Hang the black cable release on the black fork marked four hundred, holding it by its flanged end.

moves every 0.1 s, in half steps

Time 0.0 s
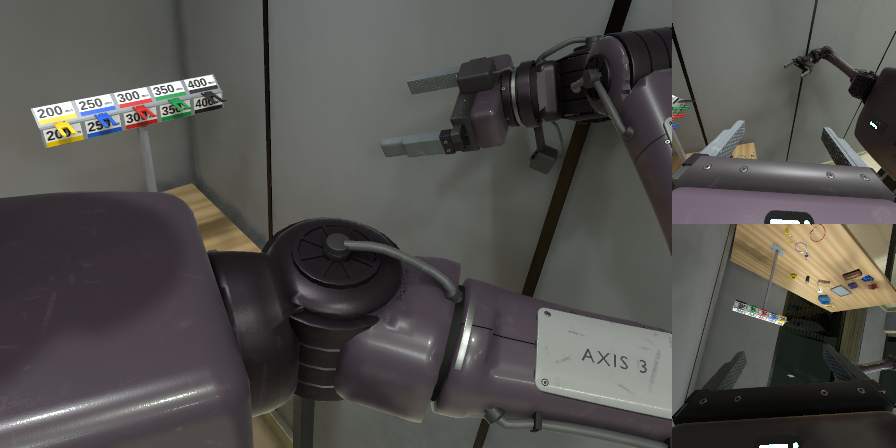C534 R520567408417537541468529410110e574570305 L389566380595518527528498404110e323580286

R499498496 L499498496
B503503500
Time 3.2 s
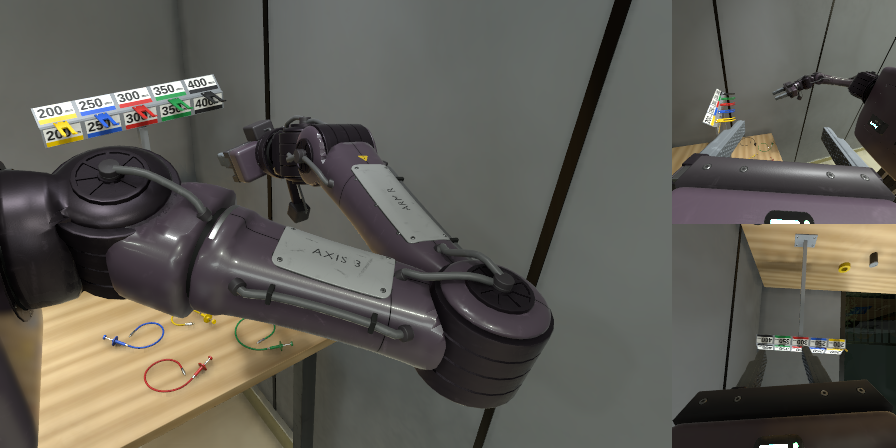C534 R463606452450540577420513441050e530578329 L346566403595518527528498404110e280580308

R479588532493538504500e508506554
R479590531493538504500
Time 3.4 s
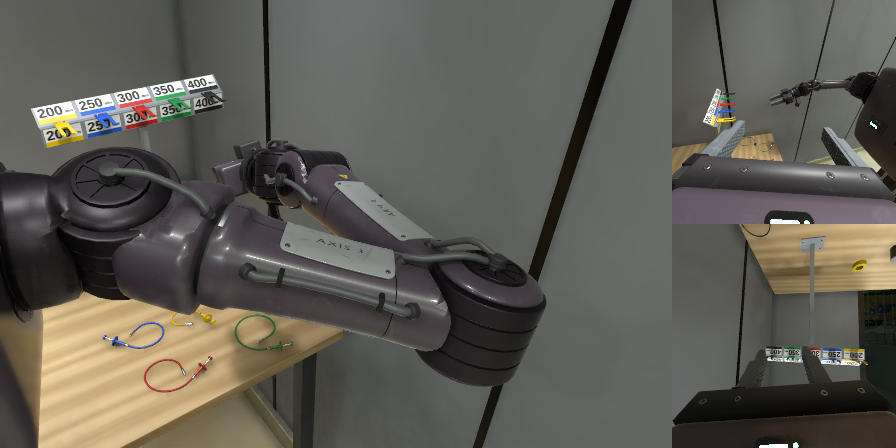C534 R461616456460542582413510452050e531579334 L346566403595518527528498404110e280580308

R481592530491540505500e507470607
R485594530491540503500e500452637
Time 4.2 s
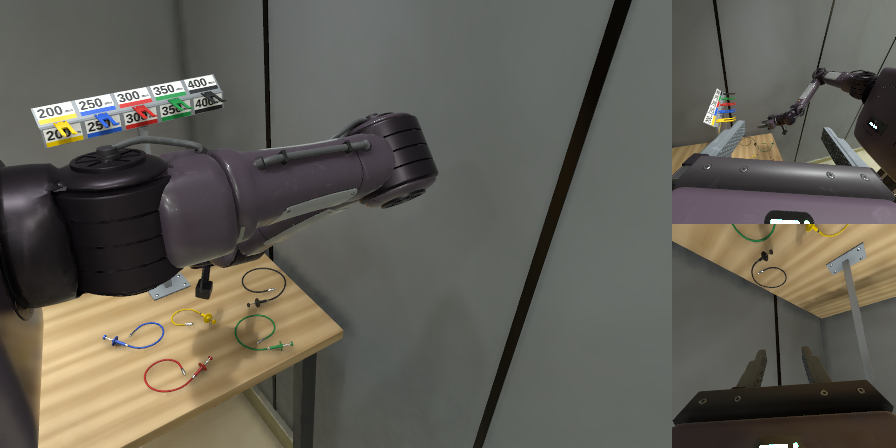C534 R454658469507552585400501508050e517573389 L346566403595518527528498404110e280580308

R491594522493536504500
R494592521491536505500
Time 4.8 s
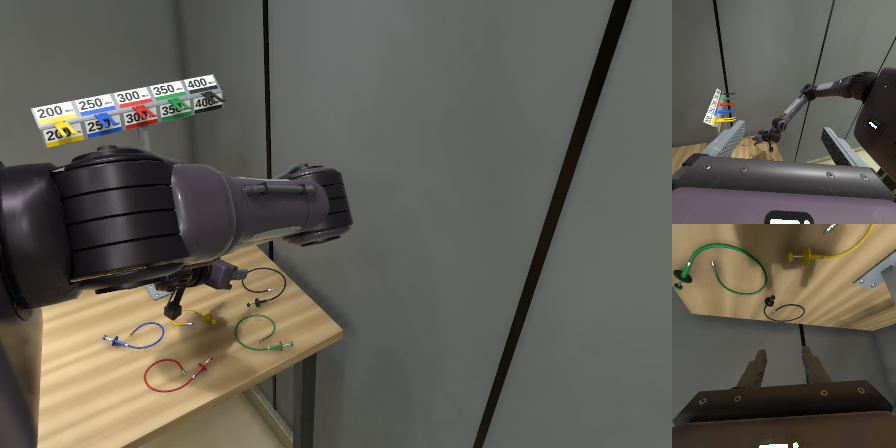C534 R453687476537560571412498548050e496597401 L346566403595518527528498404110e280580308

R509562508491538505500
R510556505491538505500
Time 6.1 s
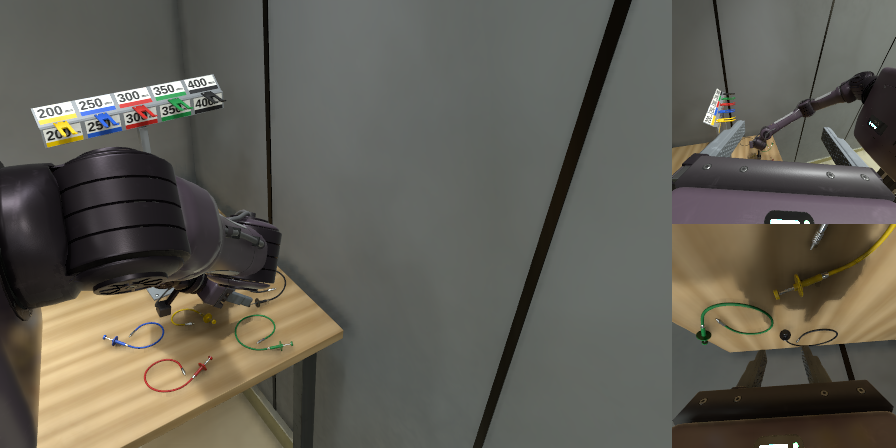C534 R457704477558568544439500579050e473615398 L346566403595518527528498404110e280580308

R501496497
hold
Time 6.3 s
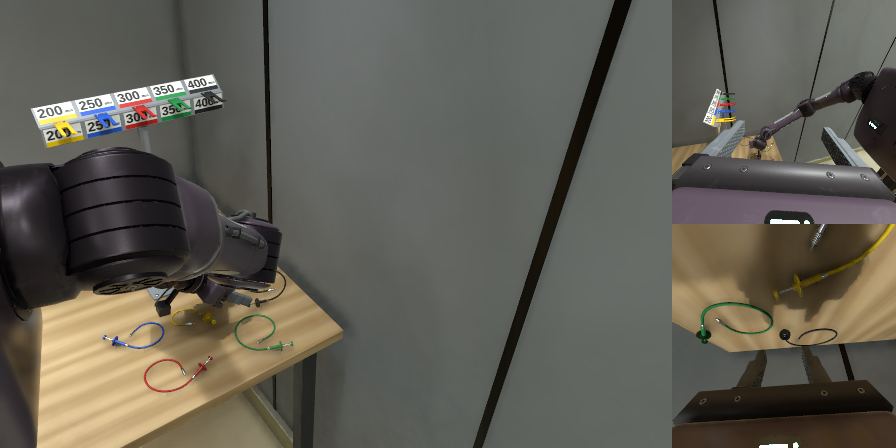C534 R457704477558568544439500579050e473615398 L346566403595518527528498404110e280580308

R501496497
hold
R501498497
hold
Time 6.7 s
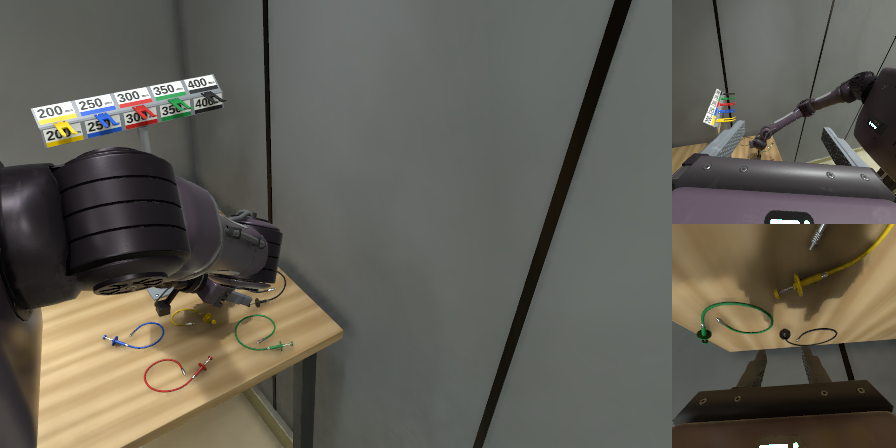C534 R457704477558568544439500579050e473615398 L346566403595518527528498404110e280580308

R504510501500502500473
R511530509499502503500
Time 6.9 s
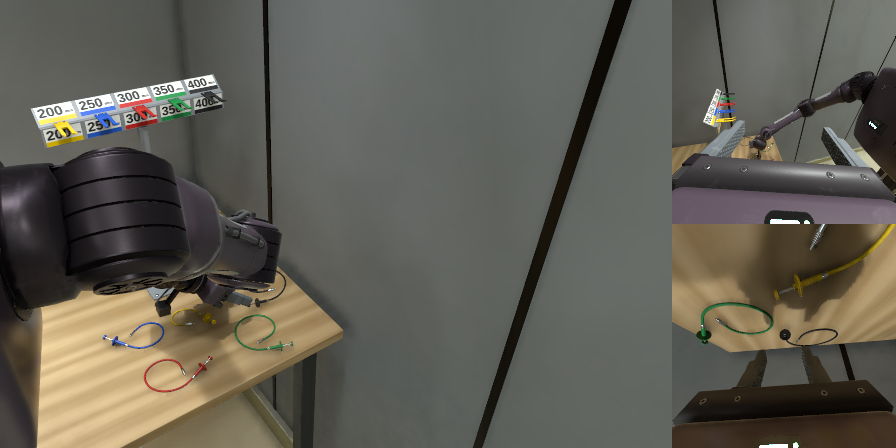C534 R457705477559568544440500580050e472615399 L346566403595518527528498404110e280580308

R513540513498502505500
R515540512498502505500
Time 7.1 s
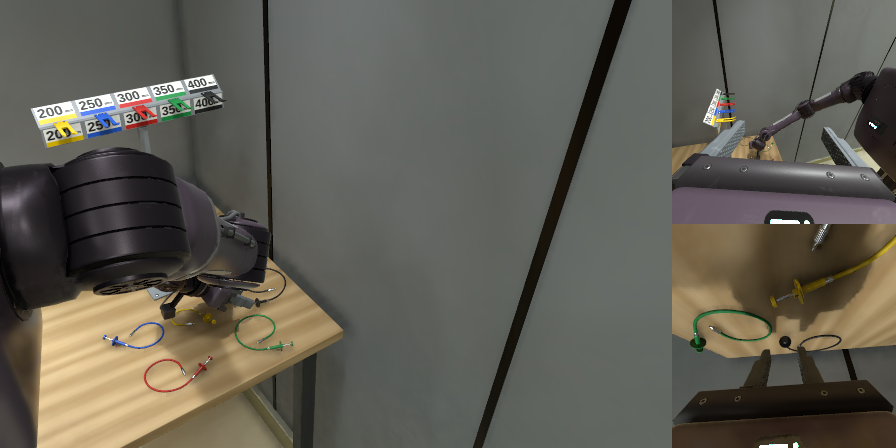C534 R459710479558570543440500580030e468616399 L346566403595518527528498404110e280580308

R511532509499502503500
R508520506
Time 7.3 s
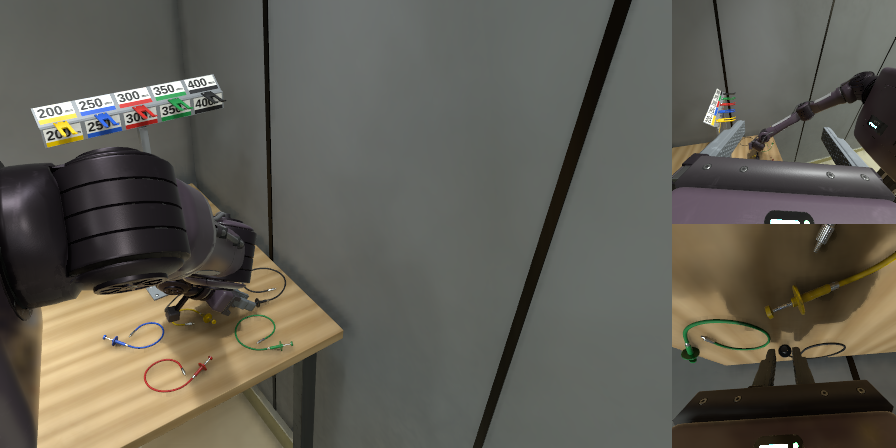C534 R460714481558570542441500581023e463616399 L346566403595518527528498404110e280580308

R505510502
hold
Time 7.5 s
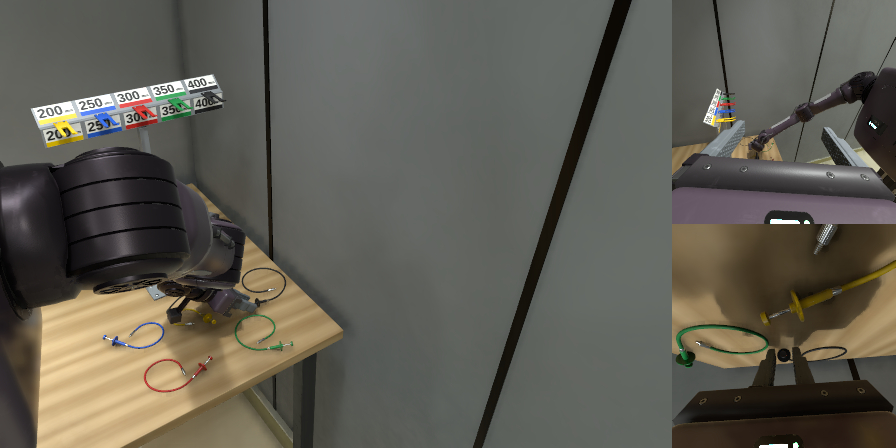C534 R460715481558570542441500581023e460616399 L346566403595518527528498404110e280580308

R502498495
R502498495501500502477
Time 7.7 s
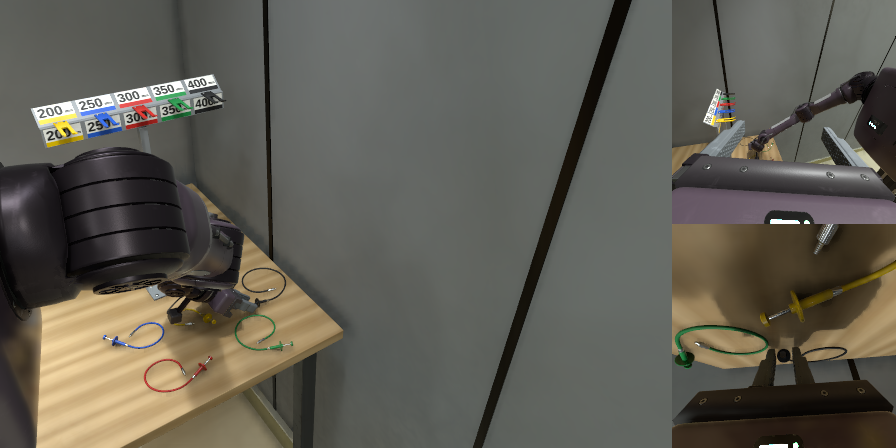C534 R460715481557570542441500581023e461617399 L346566403595517527528498404110e280580308

hold
hold
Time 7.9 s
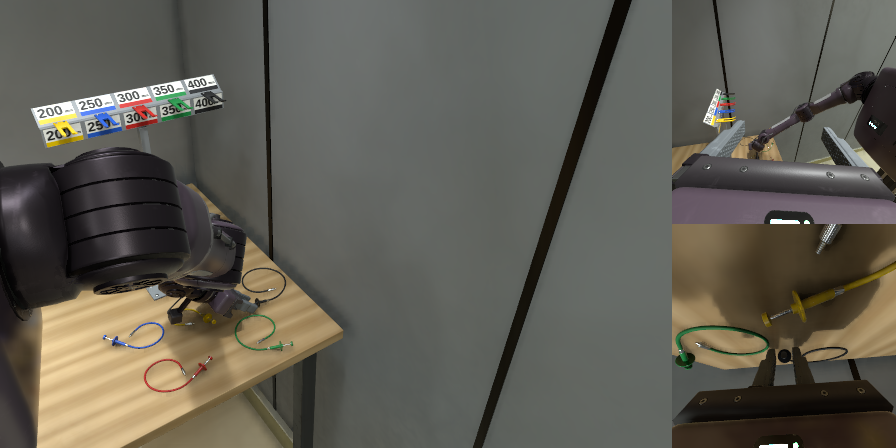C534 R461716481557571542441500581023e461617399 L346566403595518527528498404110e280580308

hold
hold
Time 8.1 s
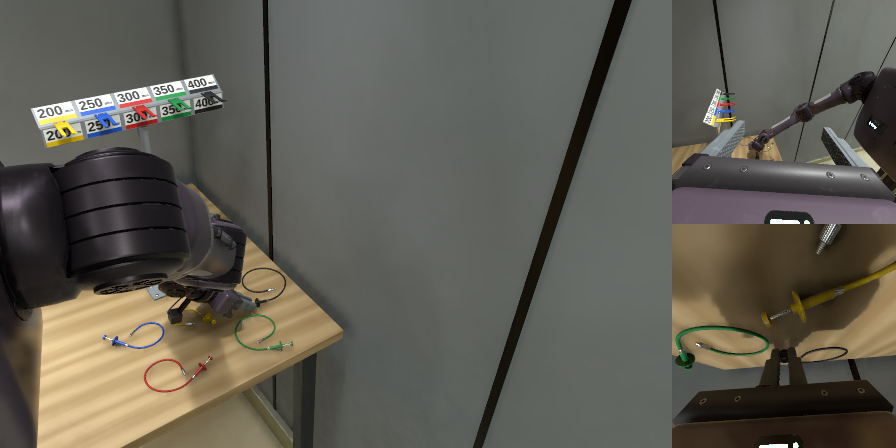C534 R461716481557571542441500581009e461617399 L346566403595518527528498404110e280580308

hold
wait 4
R503496497
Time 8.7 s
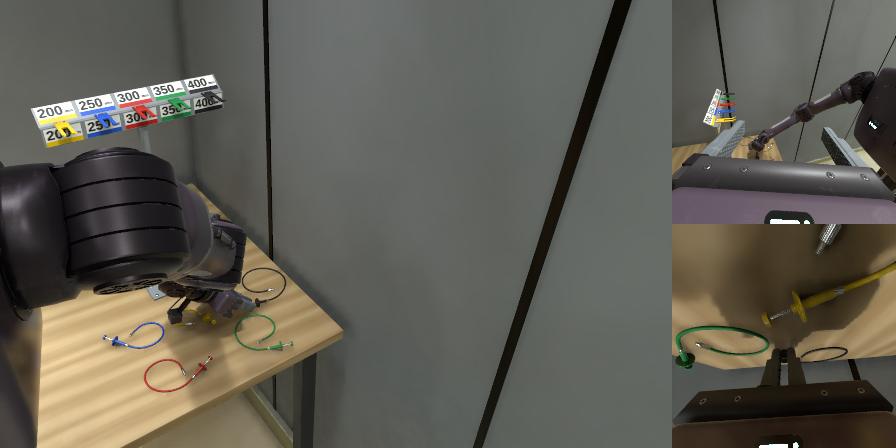C534 R461716481557571542441500581009e461617399 L346566403595518527528498404110e280580308

hold
hold
hold
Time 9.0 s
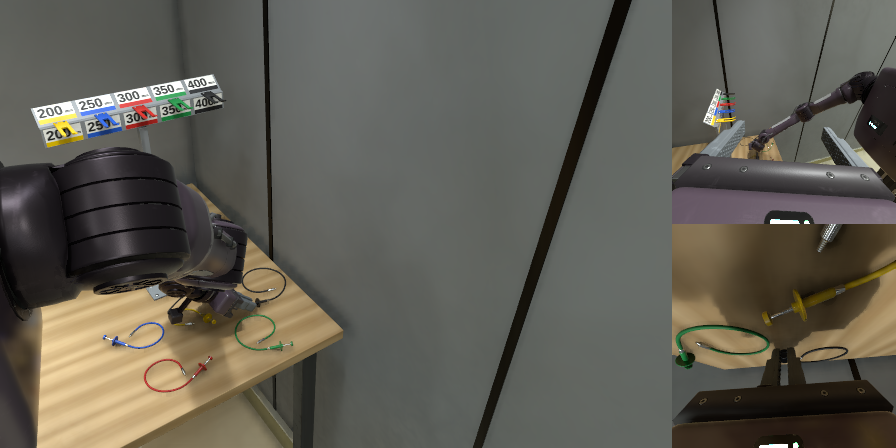C534 R461715481557571542441500581009e461617399 L346566403595518527528498404110e280580308

R503482497501502504500
R504466499503504508500
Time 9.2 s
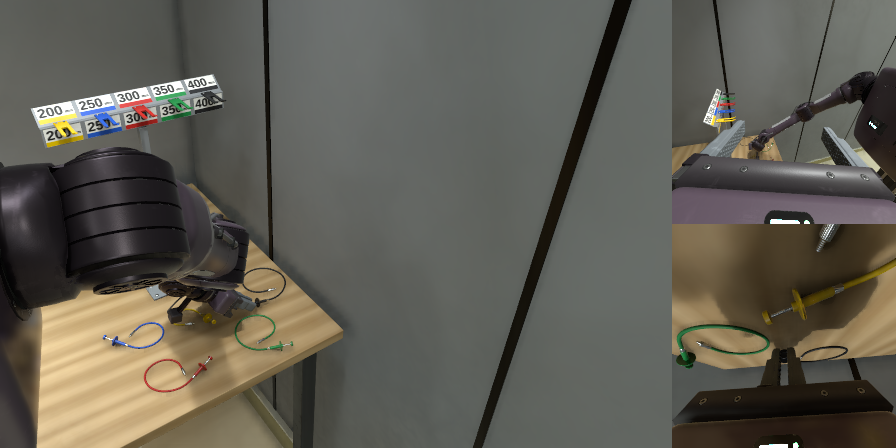C534 R461715481557571542441499581009e464616399 L346566403595518527528498404110e280580308

R506452500505508513500
R507442502506510519500
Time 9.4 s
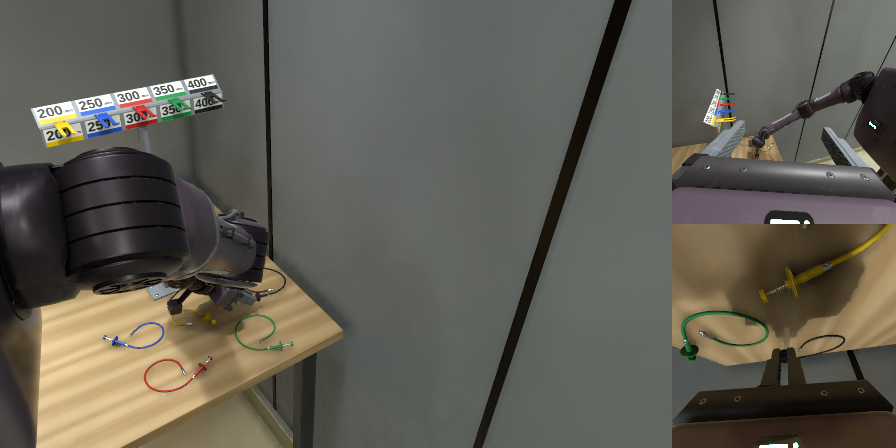C534 R461711481555572542443496582009e471615399 L346566403595517527528498404110e280580308

R509434501507514527500
R507430502508516531500
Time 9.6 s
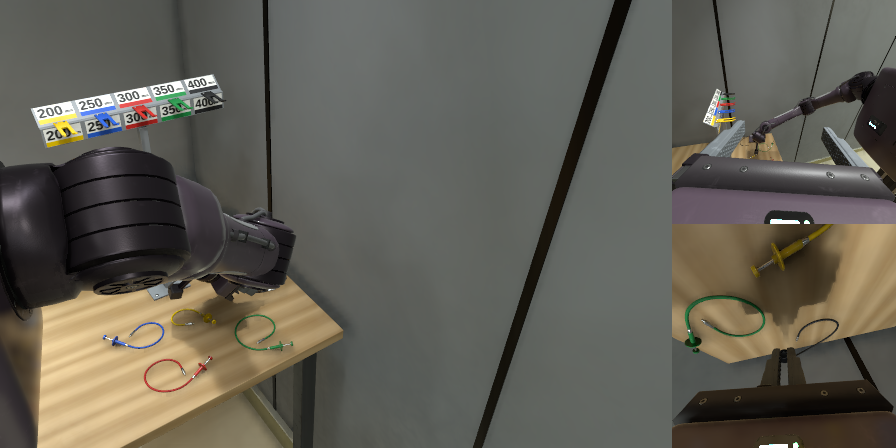C534 R462704482551576541447489584009e480614397 L346566403595518527528498404110e280580308

R506428504508518531500
R504430505508518531500
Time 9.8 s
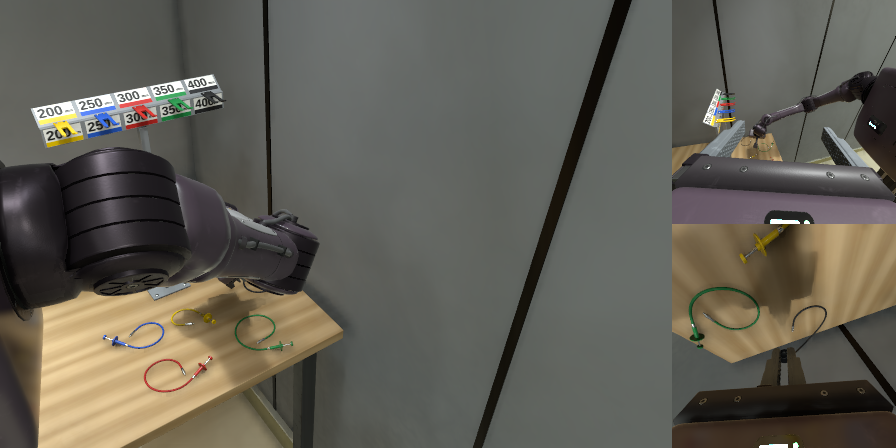C534 R462694482542581541457478588009e486613395 L346566403595518527528498404110e280580308

R504430505509518533500
R504428505509518533500
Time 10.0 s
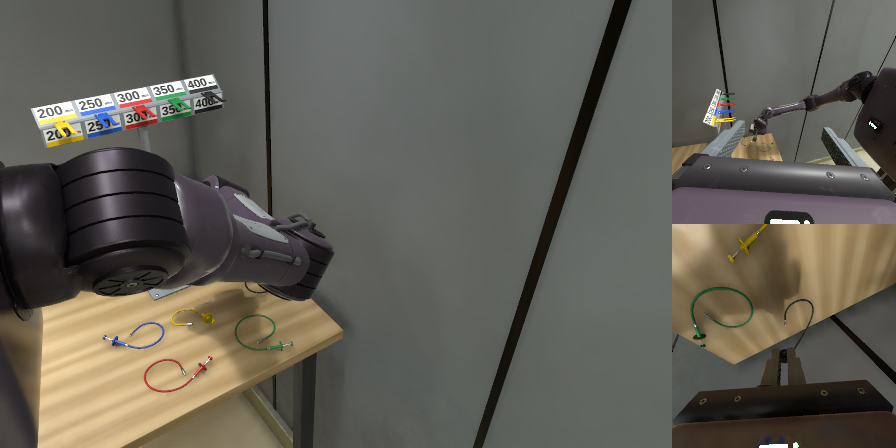C534 R462689483536584541464472589009e490613393 L346566403595518527528498404110e280580308

R503428503507518532500
R501428504507518532500
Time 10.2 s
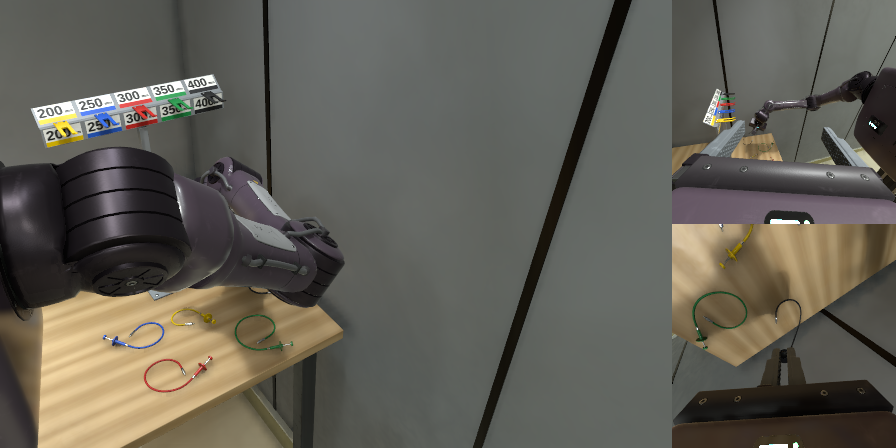C534 R463679484527587542476464590009e493613391 L346566403595518527528498404110e280580308

R501428504507518532500
R501430504507518532500
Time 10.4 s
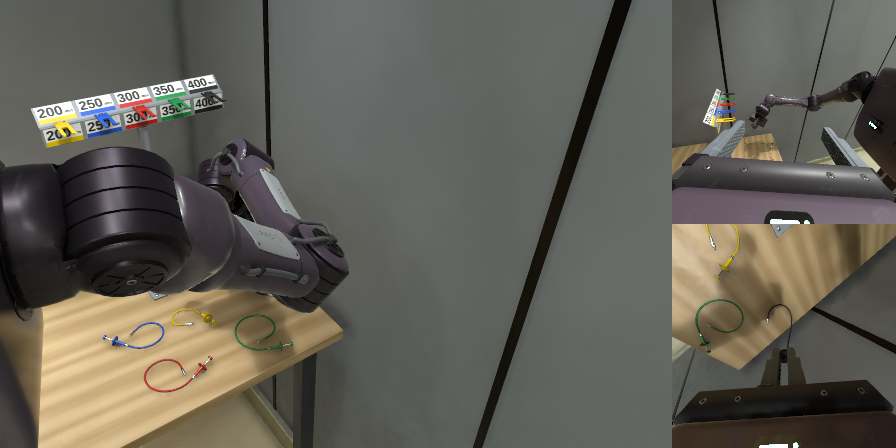C534 R463671484519588543487459590009e494613389 L346566403595518527528498404110e280580308

R498430505505518532500
R498430505504518530500
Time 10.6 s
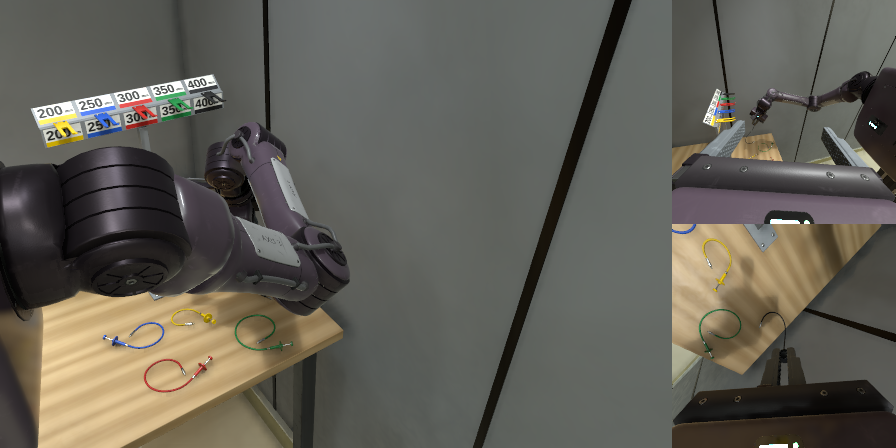C534 R463663485511589544499456590009e494614389 L346566403595518527528498404110e280580308

R498428505504518530500
R498428505505518532500
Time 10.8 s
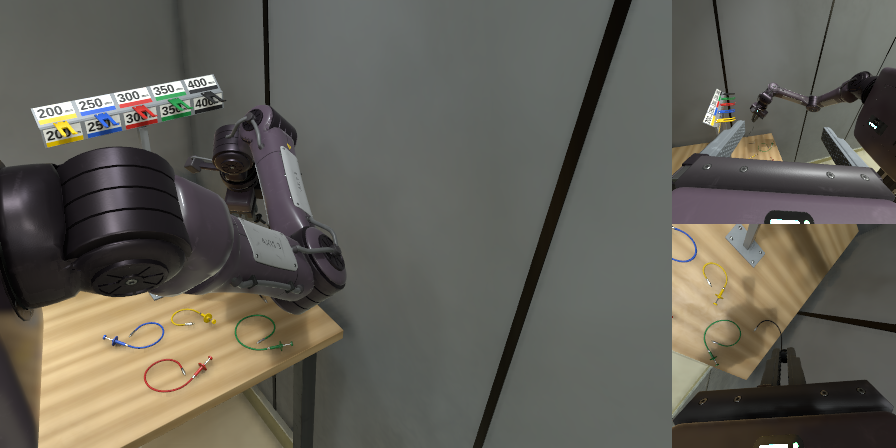C534 R463655486503589545510455589009e493614389 L346566403595518527528498404110e280580308

R496428506505518532500e501482516
R494428506504518530500e515468520
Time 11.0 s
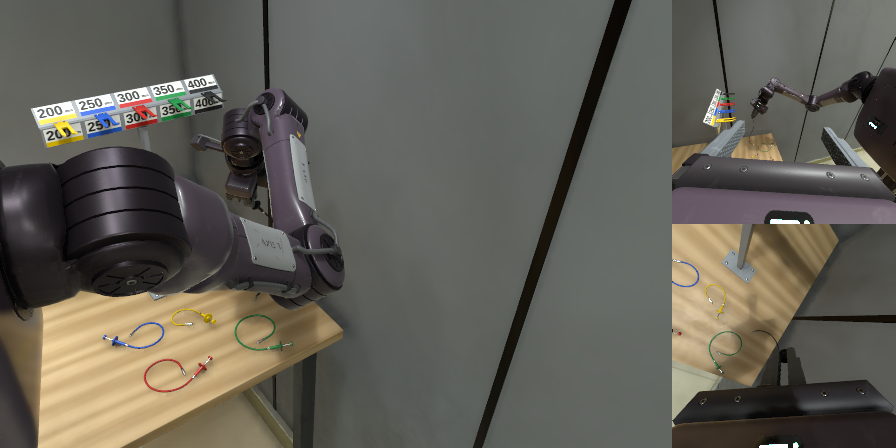C534 R462648487495589546522456587009e494612391 L346566403595518527528498404110e280580308

R496426508502520531500e525458519
R494428506502520531500e529454516
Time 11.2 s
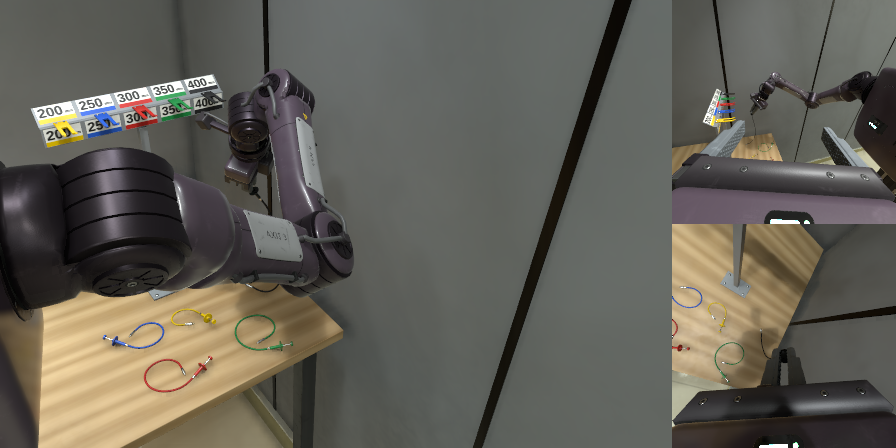C534 R461640488489587548534458584009e497608392 L346566403595518527528498404110e280580308

R494428506502520531500e529454511
R494430506500520532500e523460511
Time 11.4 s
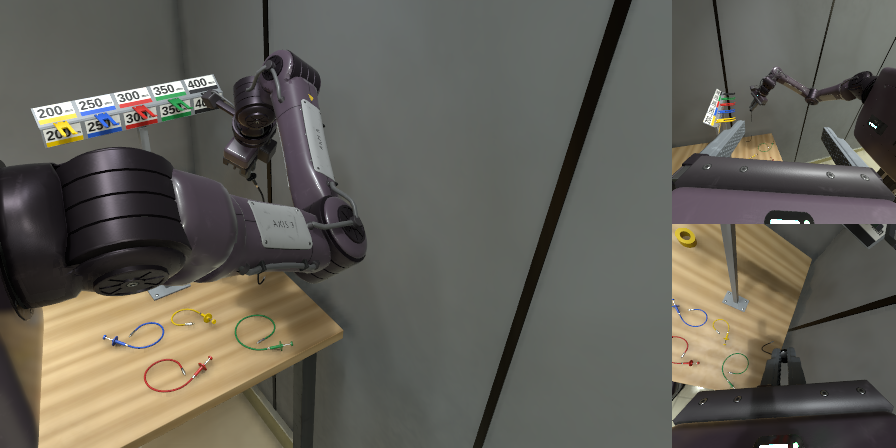C534 R461632489482585550545462581009e500603393 L346566403595518527528498404110e280580308

R491428510500520532500e517462511
R489428510501522529500e514464510
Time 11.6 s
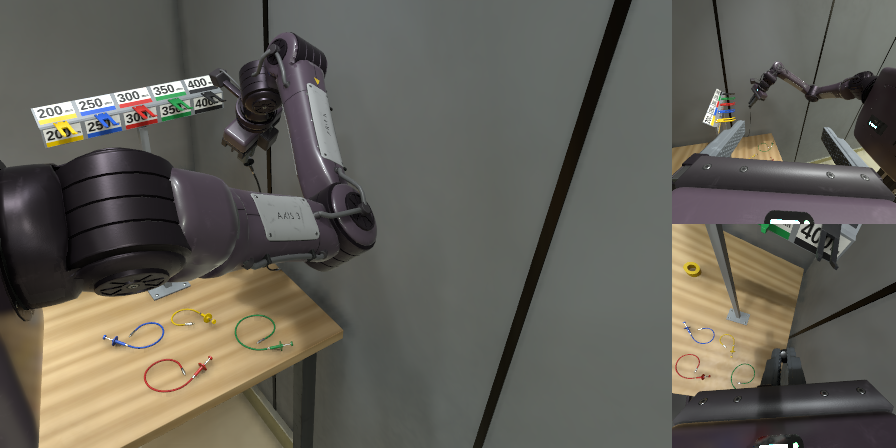C534 R460624490476583551556469577009e503599394 L346566403595518527528498404110e280580308

R489428510501524529500e514462510
R487430511500524530500e512462511
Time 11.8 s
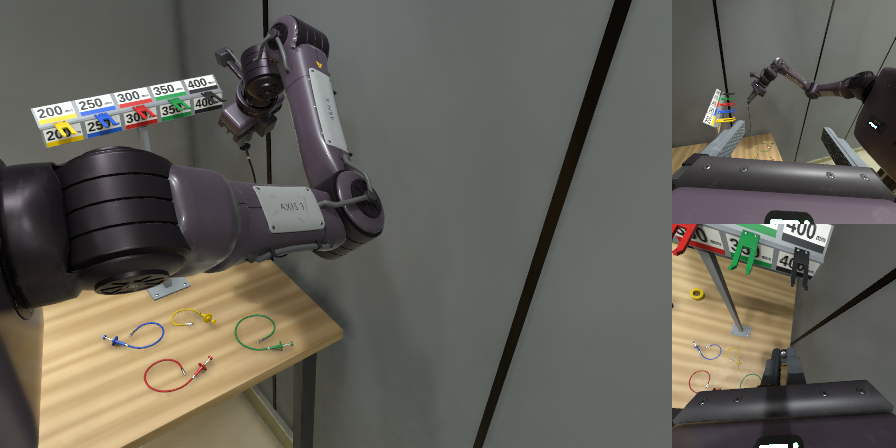C534 R459616492472580554566475571009e505594395 L346566403595518527528498404110e280580308

R484430516499524528500e505462515
R483432518500524525500e501462516
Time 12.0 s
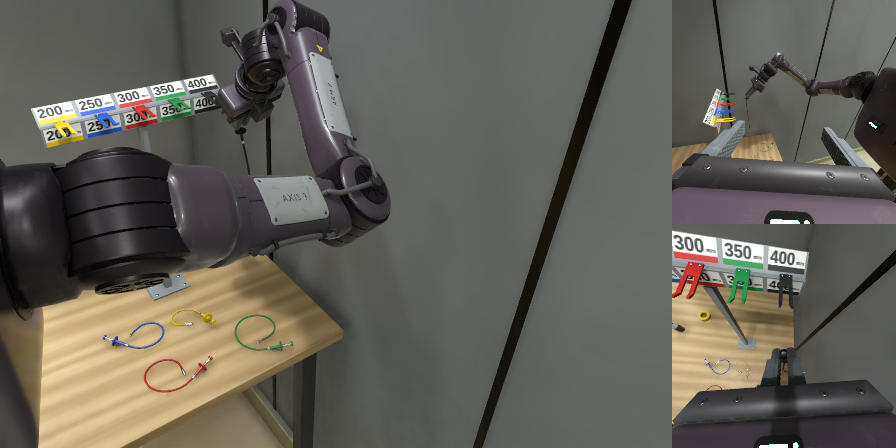C534 R457609494469577556574483565009e506590396 L346566403595518527528498404110e280580308

R483442518500526525500e500468513
R483452518500526525500e498476511
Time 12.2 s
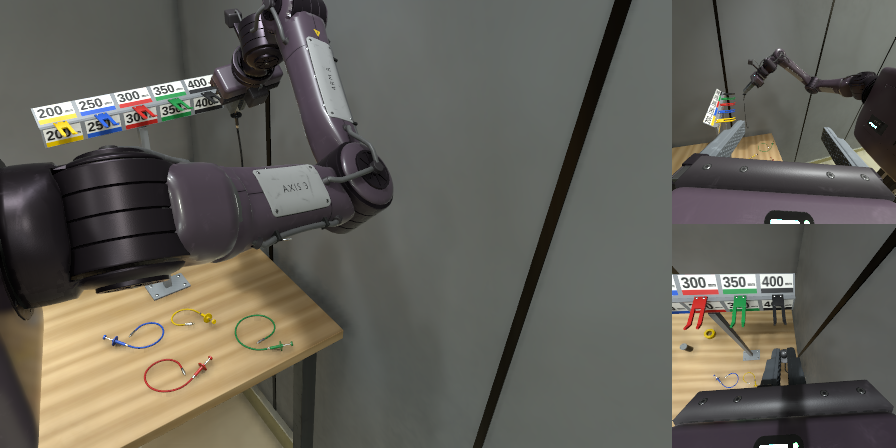C534 R455602496467574559582491557009e506586397 L346566403595518527528498404110e280580308

R484466516498522520500e496478512
R487480511498516513500e495484510
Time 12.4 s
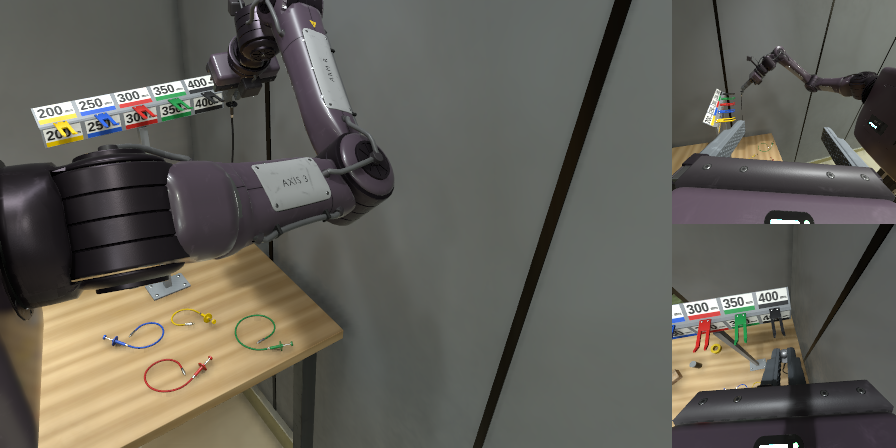C534 R454599498467572561586496551009e506584398 L346566403595518527528498404110e280580308

R493488504500508506500e496494506
Re497498503
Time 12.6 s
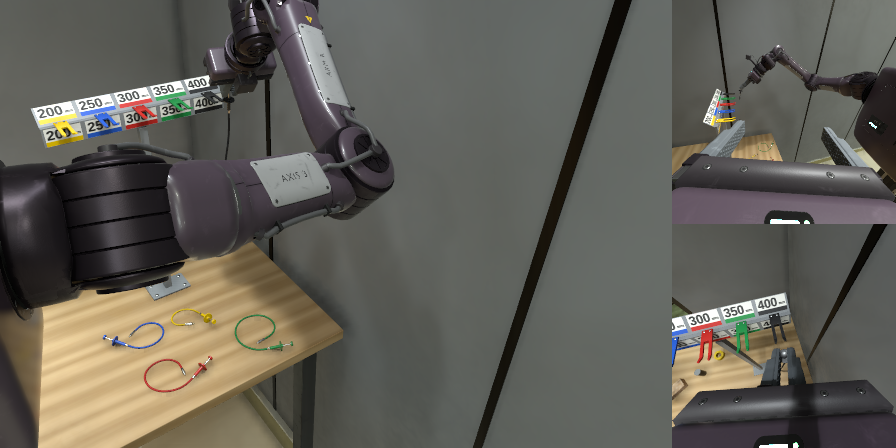C534 R452598499467571563589500546009e506583399 L346566403595518527528498404110e280580308

hold
hold
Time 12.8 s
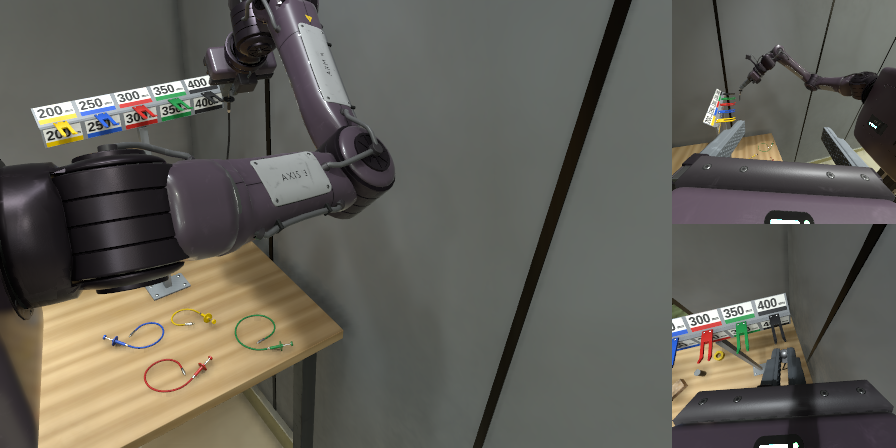C534 R452597499467571563589500546009e506582398 L346566403595518527528498404110e280580308

hold
hold
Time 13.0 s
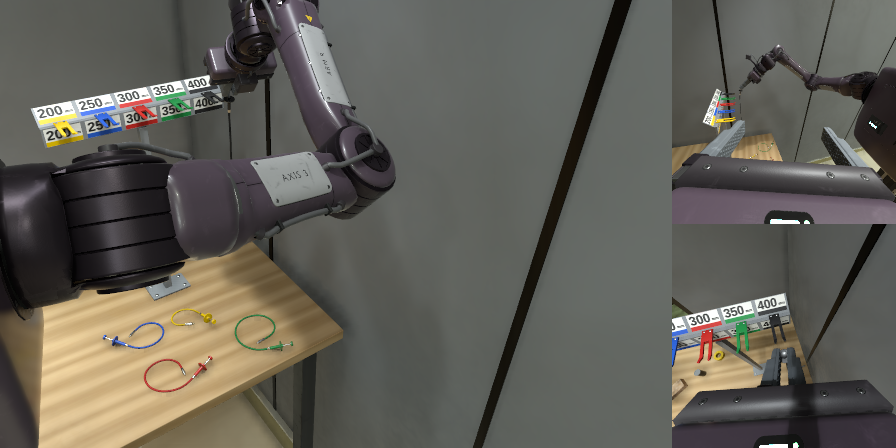C534 R452597499467571563589500546009e506582398 L346566403595518527528498404110e280580308

hold
R497500497
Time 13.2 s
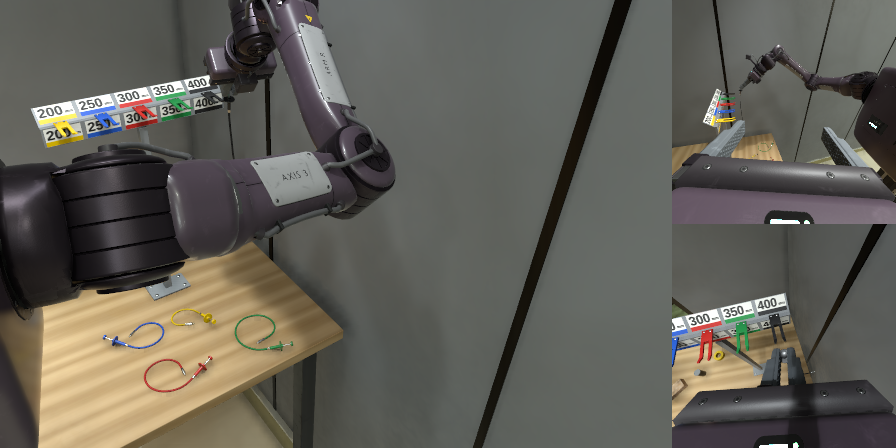C534 R452598499467571563589500546009e506582398 L346566403595518527528498404110e280580308

hold
hold
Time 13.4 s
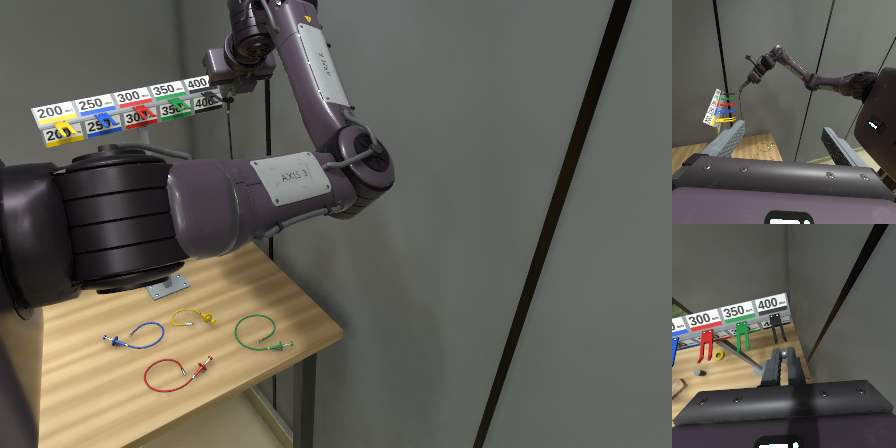C534 R452598499467571563589500546009e506583399 L346566403595518527528498404110e280580308

hold
hold
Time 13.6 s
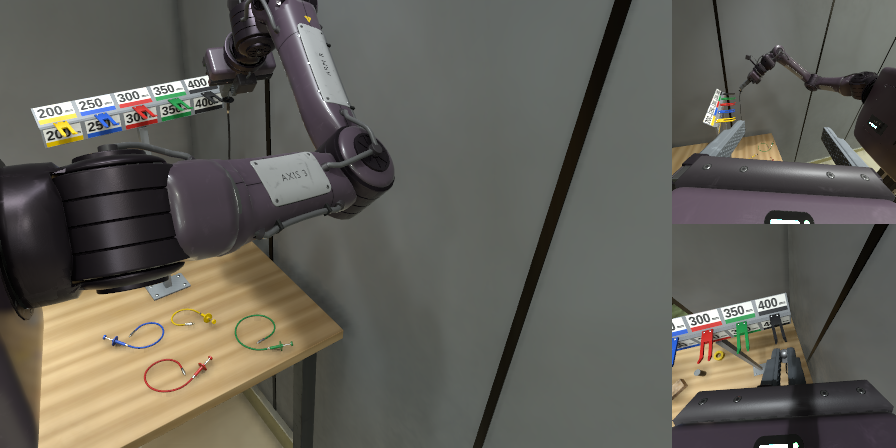C534 R452598499467571563589500546009e506583399 L346566403595518527528498404110e280580308

hold
hold
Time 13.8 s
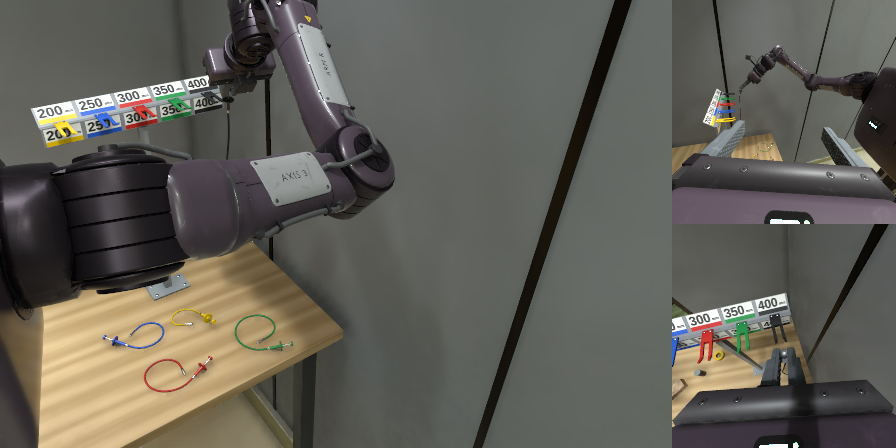C534 R452598499467571563589500546009e506583399 L346566403595518527528498404110e280580308

hold
hold
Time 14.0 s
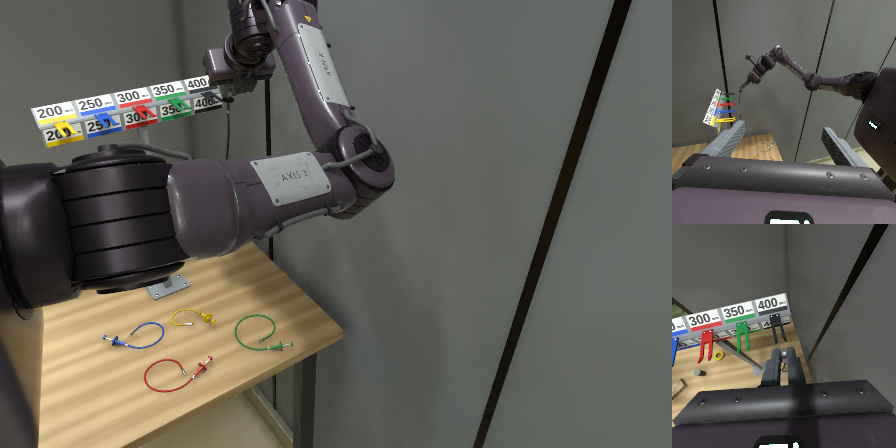C534 R452598499467571563589500546009e506583399 L346566403595518527528498404110e280580308

hold
hold
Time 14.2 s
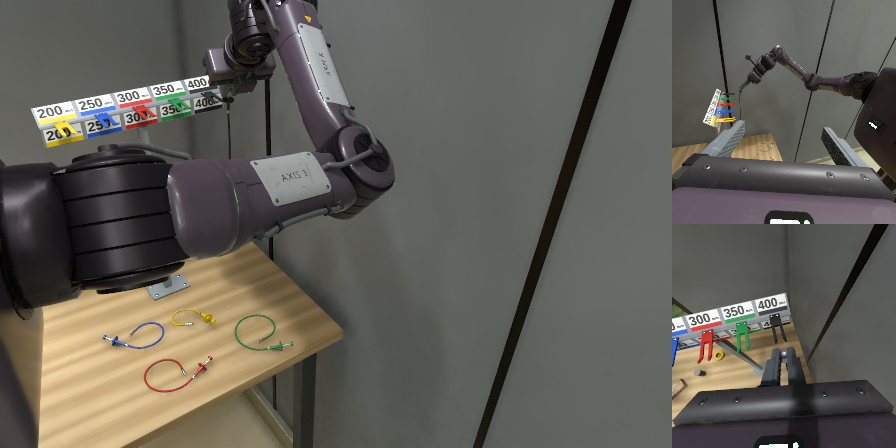C534 R452598499467571563589500546009e506583399 L346566403595518527528498404110e280580308

hold
hold
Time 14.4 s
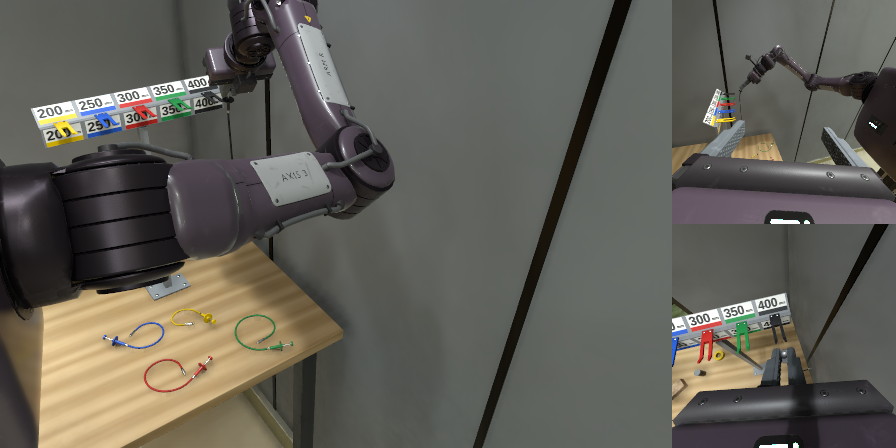C534 R452598499467571563589500546009e506583399 L346566403595518527528498404110e280580308

hold
hold
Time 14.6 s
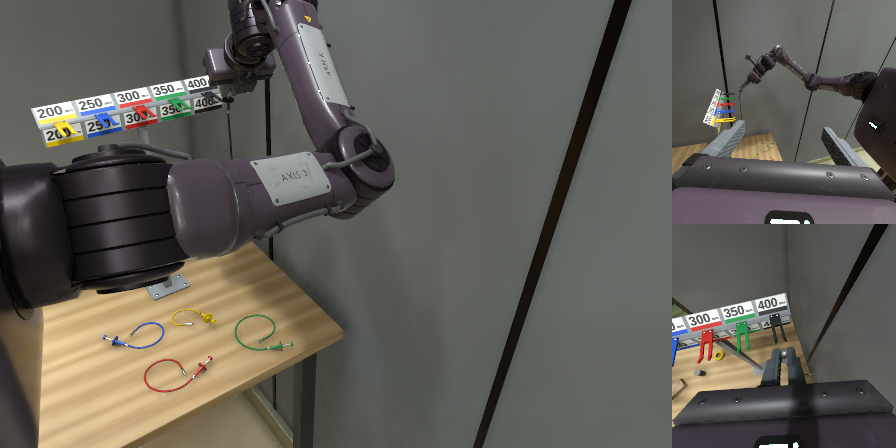C534 R452598499467571563589500546009e506583399 L346566403595518527528498404110e280580308

hold
hold
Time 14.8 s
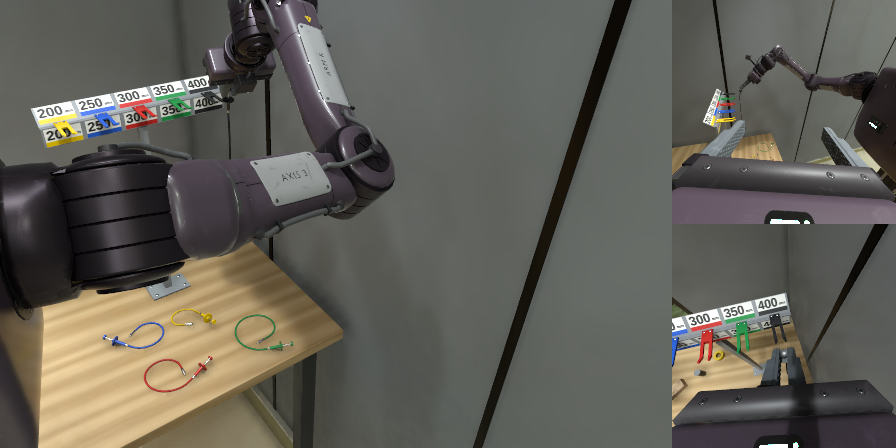C534 R452598499467571563589500546009e506583399 L346566403595518527528498404110e280580308

hold
hold
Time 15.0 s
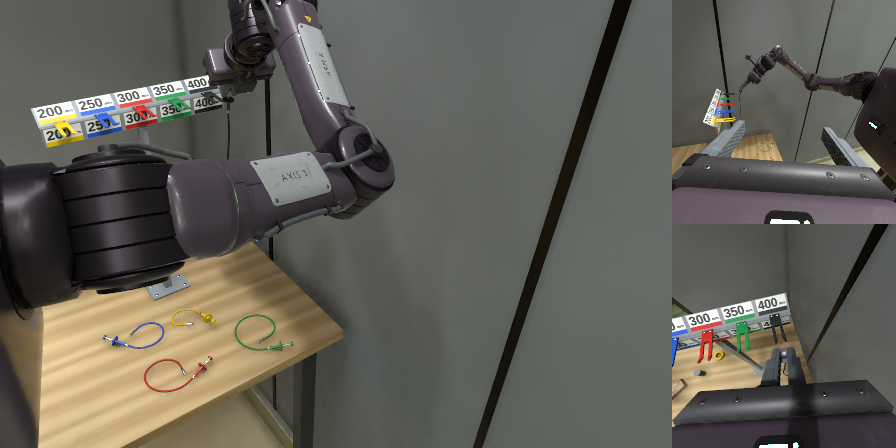C534 R452598499467571563589500546009e506583399 L346566403595518527528498404110e280580308

hold
hold
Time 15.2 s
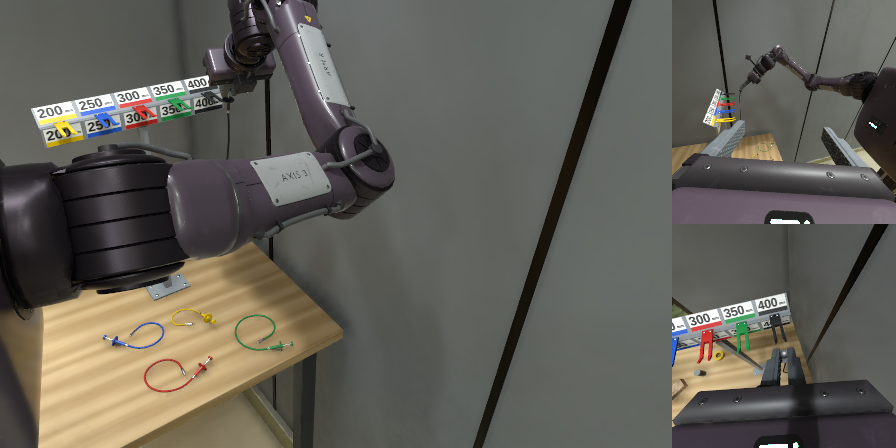C534 R452598499467571563589500546009e506583399 L346566403595518527528498404110e280580308

hold
hold
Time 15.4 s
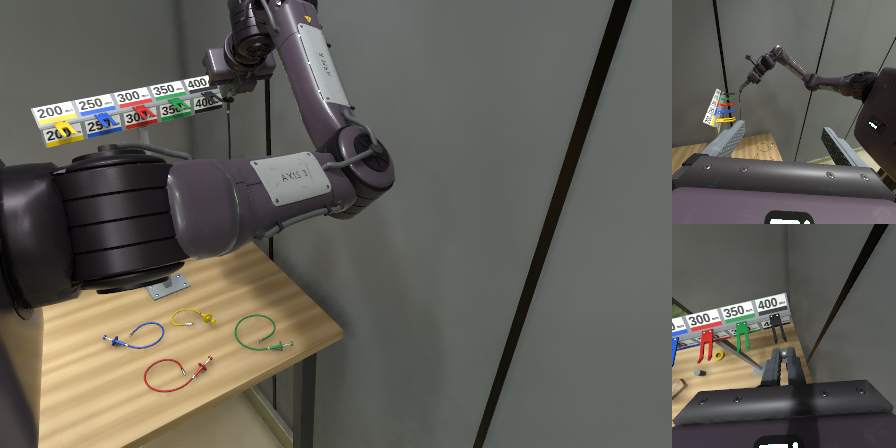C534 R452598499467571563589500546009e506583399 L346566403595518527528498404110e280580308

hold
hold
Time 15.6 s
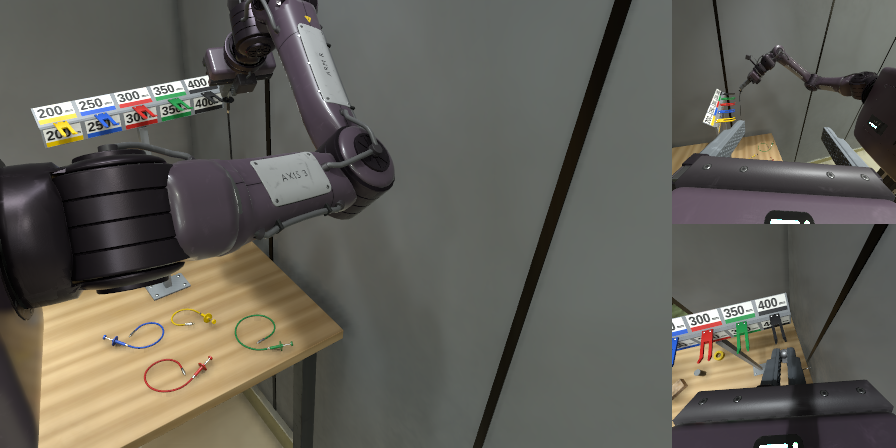C534 R452598499467571563589500546009e506583399 L346566403595518527528498404110e280580308

hold
hold
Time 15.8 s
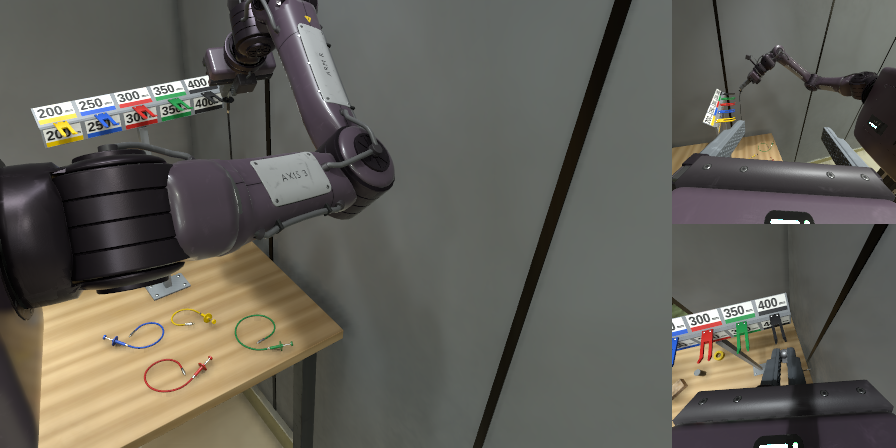C534 R452598499467571563589500546009e506583399 L346566403595518527528498404110e280580308

hold
hold
